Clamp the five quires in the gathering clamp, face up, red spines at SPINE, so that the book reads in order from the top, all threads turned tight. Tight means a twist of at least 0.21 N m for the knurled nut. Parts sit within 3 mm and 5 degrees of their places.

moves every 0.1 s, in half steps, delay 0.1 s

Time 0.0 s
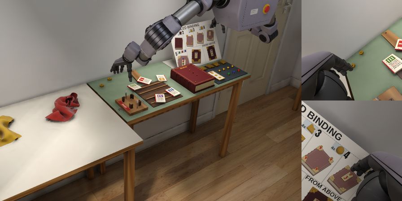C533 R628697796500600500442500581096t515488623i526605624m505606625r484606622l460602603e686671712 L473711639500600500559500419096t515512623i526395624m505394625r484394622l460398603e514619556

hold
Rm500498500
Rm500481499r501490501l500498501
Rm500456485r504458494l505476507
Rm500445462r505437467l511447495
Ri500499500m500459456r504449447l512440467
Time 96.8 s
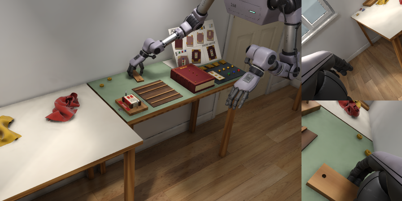C533 R486753717500600500409499458043t515516624i523574625m505575625r489540565l473538559e578667745 L607689551500600500581500559096t515512623i526395624m505394625r484394622l460398603e682678610

R496466466i499485497m500485496r500500497
R497464440500496500500t503529493r500500497l500500498
R497466414500494500500l500500498
R496470401500494500500r500500497l500500498
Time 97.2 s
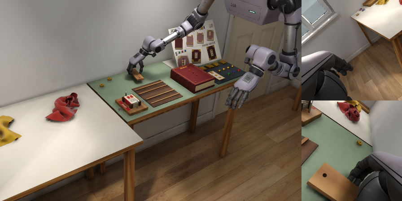C533 R486746708499600500410499456042t514517624i523574625m505574625r489540561l473538556e579669742 L607689551500600500581500559096t515512623i526395624m505394625r484394622l460398603e682678610

R495472393500494500500
R495474393498494499500r500501497l500501498
R495474396500494500500
R495474396500494500500
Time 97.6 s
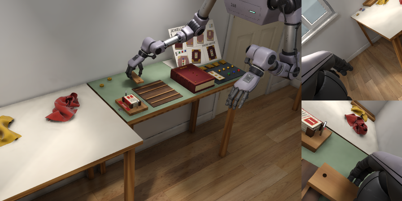C533 R485741689500600499412499452042t514517624i523574625m505574625r489540559l473538554e579673731 L607689551500600500581500559096t515512623i526395624m505394625r484394622l460398603e682678610

R496474394500494500500r500501498l500501498
R495472396500494500500
R496472394500494500500
R495474396498494499500
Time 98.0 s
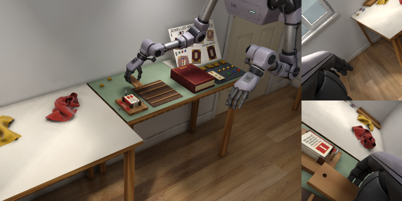C533 R484736667499600500414499449042t514517624i523574625m505574625r488542556l472539552e578677713 L607690551500600500581500559096t515512623i526395624m505394625r484394622l460398603e682678610

R496474398500494500500
R496474398500494500500
R496480398500494500500
R495488407500494500500
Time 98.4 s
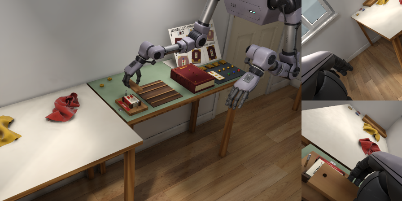C533 R484730642500600500417500444042t514517624i523574625m505574625r488542556l472539551e575676690 L607689551500600500581500559096t515512623i526395624m505394625r484394622l460398603e682678610

R498506438500496500500
R499520468500498500500
R501520491
hold
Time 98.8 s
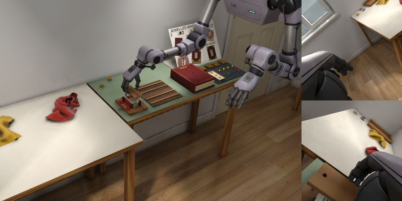C533 R483731631500600500418500442042t514517624i523574625m505574625r488542556l472539551e574674682 L607689551500600500581500559096t515512623i526395624m505394625r484394622l460398603e682678610

hold
hold
R497506498503500502500
R496514495508500503500
R497516493
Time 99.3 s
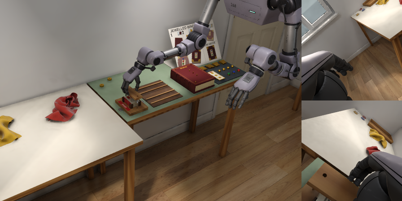C533 R483732631499600501418500442042t514517624i523574625m505574625r488542556l472539551e573674682 L607690551500600500581500559096t515512623i526395624m505394625r484394622l460398603e682678610

R499516497502500501500
R499518502t504530492m500486495r500501500l500501499
R501522503
R502528504
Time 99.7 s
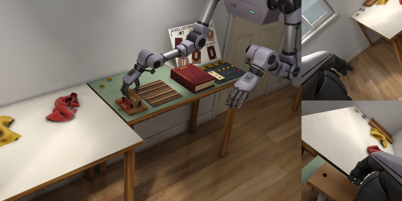C533 R482735630498600503418500442042t515516624i523573625m505573625r488542556l472540551e573673680 L607689551500600500581500559096t515512623i526395624m505394625r484394622l460398603e682678610

R505532503
R505532503i499489498m500489497
R502526501t503529492i499487497m500487496
R497508501t500510498i499489498m500491499
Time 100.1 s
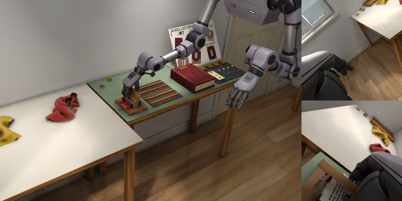C533 R483740630499600503418501442007t518541618i522563623m505563621r488543555l472540550e572672679 L607690551500600500581500559096t515512623i526395624m505394625r484394622l460398603e682678610

Rt499506499i499488497m500491498
R503504502i499489497m500491498
Rt500510497i499488496m500491497
R503502502t500512497i499488497
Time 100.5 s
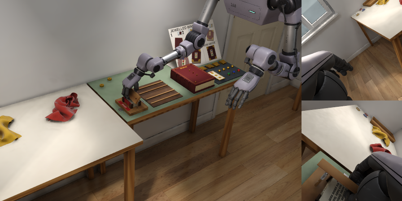C533 R482741630498600503419500442003t517541619i522560623m505558622r488543555l472540550e571672679 L607689551500600500581500559096t515512623i526395624m505394625r484394622l460398603e682678610

R505494503t500513496m500492497
R505484503i499488496m500492497
R505474503
R505470503t501512496i499487496m500491497
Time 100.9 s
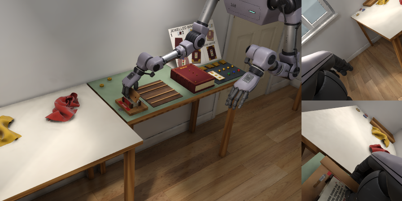C533 R482739630498600503419500442000t516543619i521558624m505556622r488544555l472540550e572672680 L607689551500600500581500559096t515512623i526395624m505394625r484394622l460398603e682678610

R504470501t501512496
R500474500t501512496i499490497
R498482499t502513495i499489496m500494498
Rt502514495i499488496
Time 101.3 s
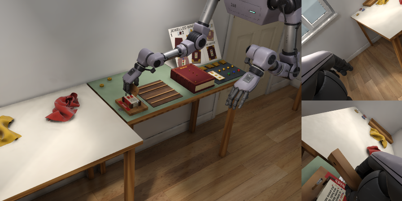C533 R483733630498600503418500442000t516545620i521555624m505551621r488543556l472540550e573673680 L607689551500600500581500559096t515512623i526395624m505394625r484394622l460398603e682678610

Rt502514494
R500500500t501515494i499487495m500494497
R501500498i499486495
R503500485m500494497
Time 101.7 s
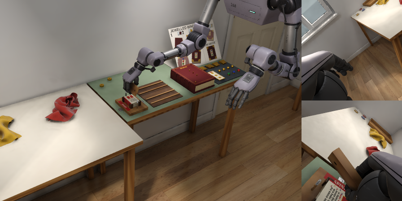C533 R483732630498600503418500442000t516544621i521555624m505549622r488543556l472540550e573673680 L607689551500600500581500559096t515512623i526395624m505394625r484394622l460398603e682678610

R504500472t502516493m500494497
R506498466t502517493i499485494m500494497
R508498467m500494497
R505498482
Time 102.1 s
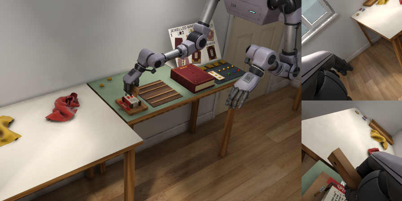C533 R484732625498600503418501442000t516544621i521555625m505549622r488543556l472540550e573672677 L607689551500600500581500559096t515512623i526395624m505394625r484394622l460398603e682678610

hold
R500500500
hold
R502500501
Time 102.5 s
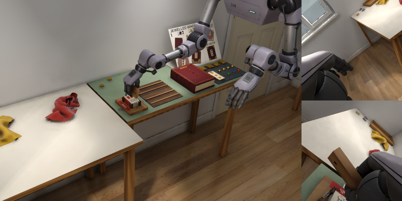C533 R484732623498600503418501442000t516544621i521555625m505548622r488543555l472540550e574671675 L607689551500600500581500559096t515512623i526395624m505394625r484394622l460398603e682678610

R508498510501498503500
R517498521501496506500
R527498535501496506500 L500500500
R533498544500496507500
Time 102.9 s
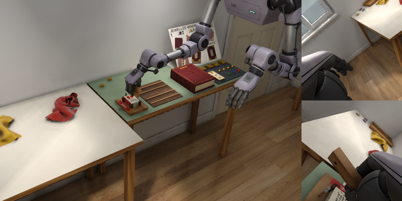C533 R487732626496600503419499441000t516544621i521555625m505548622r488543555l472540550e576673677 L607689551500600500581500559096t515512623i526395624m505394625r484394622l460398603e682678610

R537498549502494508500
R540498548502492508500
R537498546502494508500
R537500549501494510500
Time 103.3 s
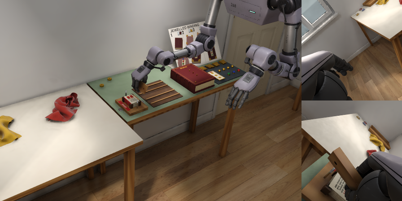C533 R494731636490599504422494437000t516544621i521555625m505548622r488543555l472540550e587678686 L607689551500600500581500559096t515512623i526395624m505394625r484394622l460398603e682678610

R537502549502494511500
R537506549503494509500
R537510546502494508500
R537516546500494507500
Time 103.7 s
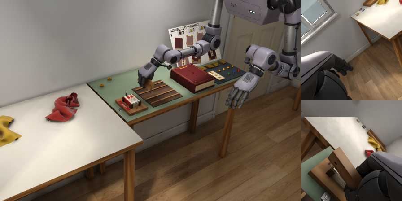C533 R503732647481598504426489433000t516544621i521555625m505548622r488543555l472540550e600680698 L607689551500600500581500559096t515512623i526395624m505394625r484394622l460398603e682678610

R536524543501496506500
R533530541503496507500
R531534540503496507500
R529540539501496506500
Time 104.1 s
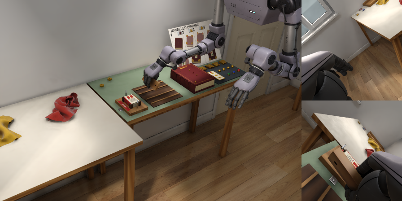C533 R509737655477597505429486431000t516544621i521555625m505548622r488543556l472540550e606680705 L607689551500600500581500559096t515512623i526395624m505394625r484394622l460398603e682678610

R525544534501496506500
R523546530
R517546521501498503500
R509542511
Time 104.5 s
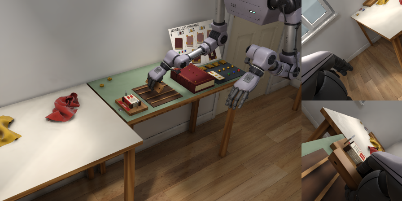C533 R514747663473596505431484429000t516544621i521555625m505548622r488543556l472540550e611679712 L607689551500600500581500559096t515512623i526395624m505394625r484394622l460398603e682678610

R502532504
R500522500t501516493
R500512500
hold
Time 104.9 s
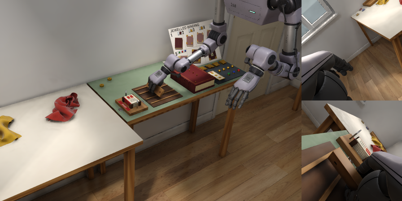C533 R514752663473596505431484429000t516544621i521554625m505548622r488543555l472540550e610679712 L607689551500600500581500559096t515512623i526395624m505394625r484394622l460398603e682678610

hold
R502502501499502497500t500509497i499492497m500497498
R500500500499504494500t500499500i500499500m500499500
R500500500498504492500i500501500m500501500
R500500500498504492500
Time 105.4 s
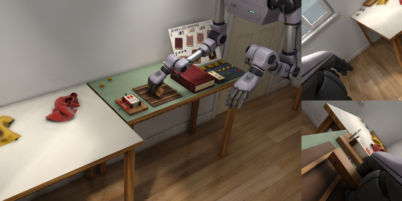C533 R515752663474597505430485430000t516543622i521555625m505548622r488543556l472540550e610679711 L607689551500600500581500559096t515512623i526395624m505394625r484394622l460398603e682678610

R497500501497504493500t500500499i500501500m500502500
R498500499497504493500t500499500i500501500
R498500499497506493500t499495500i501506500m500505500
R499500502498506492500t499487502i501512500m500513502r500498504l500499504
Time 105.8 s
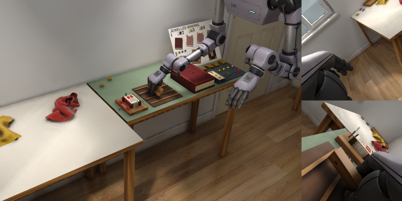C533 R515752663481598503427488433000t517541622i521556625m505550622r488543556l472540550e608679712 L607689551500600500581500559096t515512623i526395624m505394625r484394622l460398603e682678610

R499498502498504492500t499482502i502516500m500517502r500499505
R501498503497504493500t499476502i501515500m500520502r500499505l500499504
R503502502497504493500t499474501i501511500m500517501r500499506l500499504
R505504503498506492500t499474500i501509501m500513501l500499504
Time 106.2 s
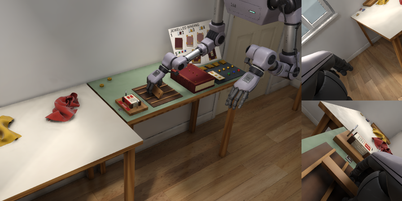C533 R514752664485599502424490436029t516525623i523572625m505568625r488542561l473539554e607679712 L607689551500600500581500559096t515512623i526395624m505394625r484394622l460398603e682678610

R504504505498506492500t500474498i501509500m500510500r500499504l500499504
R505504503498504492500t500476497i501510500m500509500
R505504503500504493500t501481497i501509500m500509500
R503502502499504494500t501492499
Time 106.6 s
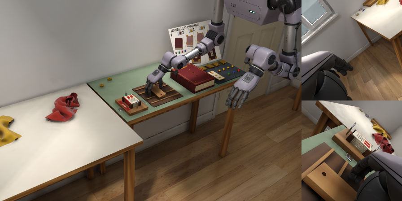C533 R516752664492600502421495439077t515493622i524585625m505585625r489540566l473538559e606679712 L607690551500600500581500559096t515512623i526395624m505394625r484394622l460398603e682678610

R502500501497506493500t500509502i500502500m500503500
R502500504498506492500t499513503
R501500503498504492500t500514503
R501500503497504493500
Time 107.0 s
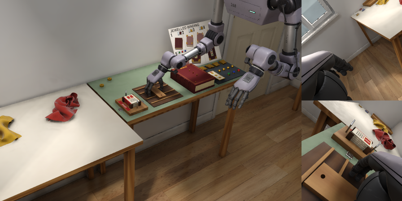C533 R516752665497600501419498442078t515496623i524589625m505589625r489540566l473538559e606679713 L607689551500600500581500559096t515512623i526395624m505394625r484394622l460398603e682678610

R503500502
R503500502t500502500
R503500502
R503500502
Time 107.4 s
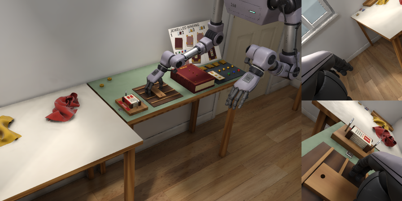C533 R517752665500600500418500443070t515504625i524589625m505589625r489540566l473538559e605679713 L607689551500600500581500559096t515512623i526395624m505394625r484394622l460398603e682678610

hold
hold
hold
R503498502501502498500t500503500i500496500m500496500
R507494504t500505500i499494500m500495500
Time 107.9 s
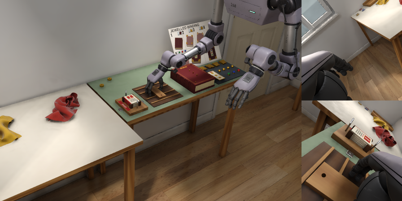C533 R517752665500600500418500443069t515505624i524589625m505589625r489540566l473538559e606679713 L607689551500600500581500559096t515512623i526395624m505394625r484394622l460398603e682678610

R509492504500502500500m500495500
R508492503500502500500t500504500i499494500m500495500
Rt500504500i499495500m500495500
Rt500504500i500495500m500495500
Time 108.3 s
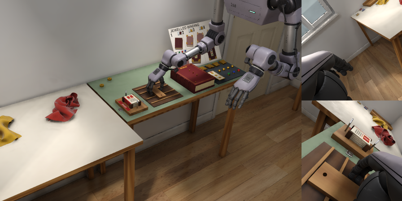C533 R519751666500600500417500444059t515509624i524582625m505584625r489540566l473538559e607679714 L607689551500600500581500559096t515512623i526395624m505394625r484394622l460398603e682678610

Rt500504500i500495500m500495500
Rt500504500i500495500m500495500
Rt500504500i500495500m500495500
Rt500504500i500495500m500495500
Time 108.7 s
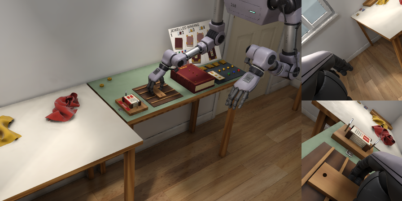C533 R519751666500600500417500445048t515514624i523576625m505577625r489540566l473538559e608679714 L607689551500600500581500559096t515512623i526395624m505394625r484394622l460398603e682678610

Rt500499500i500501500m500495500
Rt500510499i500496500m500496499r500500499l500500499
Rt501522496i499491498m500492497r500500497l500500497
Rt502531493i499486497m500488496
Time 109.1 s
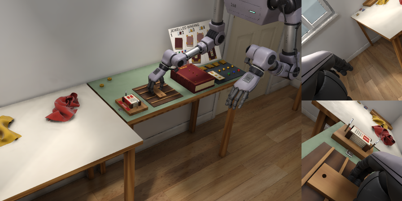C533 R519751666500600500417500445044t515515624i523574626m505574626r489540565l473538559e608679714 L607689551500600500581500559096t515512623i526395624m505394625r484394622l460398603e682678610

Rm500487496r500500497
R500498500t503530492i499484496m500485495r500500497l500500498
R498488499l500500498
R494476494r500500497l500500498
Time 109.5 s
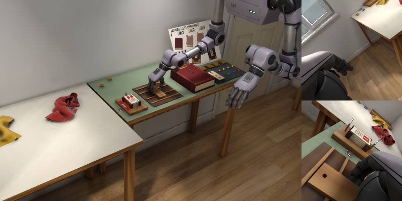C533 R519751666500600500417500445042t514517624i523574625m505574625r489540561l473538556e608679714 L607689551500600500581500559096t515512623i526395624m505394625r484394622l460398603e682678610

R478464478l500501498
R459458461r500501497l500501498
R441458444500498500500
R434462434r500501498l500501498
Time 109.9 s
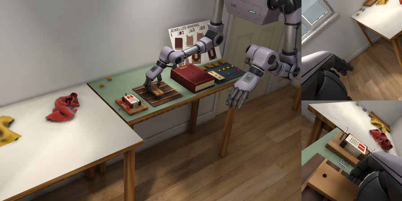C533 R513743660500600500417500444042t514517624i523574625m505574625r488541558l473539553e605680711 L607689551500600500581500559096t515512623i526395624m505394625r484394622l460398603e682678610

R430462429500498500500
R430464432t504530493r500501499
R429462431500498500500
R430464432500498500500
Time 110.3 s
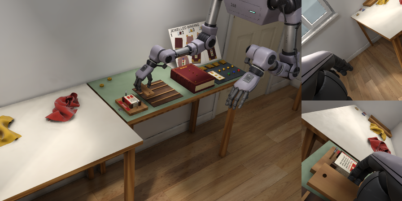C533 R497735644501600500418501443042t515516624i523573625m505574625r488542557l472540551e587679694 L607689551500600500581500559096t515512623i526395624m505394625r484394622l460398603e682678610

R430470432500498500500
R436480441
R459500461
R478516478499498502500
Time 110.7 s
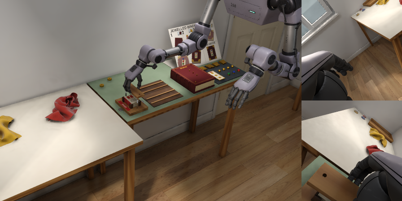C533 R484730631501600500418501442042t515516624i523573625m505574625r488542556l472540551e574674683 L607689551500600500581500559096t515512623i526395624m505394625r484394622l460398603e682678610

R494518494
hold
R500500500
hold
hold
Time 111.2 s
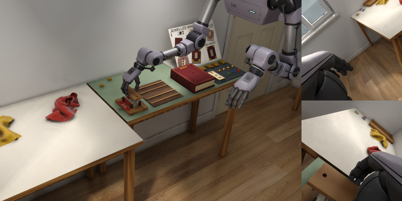C533 R483733630500600500419500442042t515516624i523573625m505574625r488542556l472540551e573673682 L607689551500600500581500559096t515512623i526395624m505394625r484394622l460398603e682678610

R500504500
R501508498
R501510498
R500508500
